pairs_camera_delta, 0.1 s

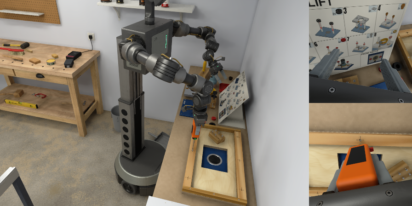R 239 154 1294, -3 82 57, 0 -57 82, 42. L 509 -174 1694, 53 85 4, -63 42 -65, 80. Base. Camera 1064, 2 -82 -56

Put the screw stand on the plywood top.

R: position x=-1 y=+16 z=+7 rotation rx=+0.0 ry=+0.3 rz=+0.2 grip=-10 | L: position x=+2 y=+3 z=-2 rotation rx=+0.2 ry=-0.1 rz=+0.1 | base forward=+0 left=+0 turn_left=+0.0
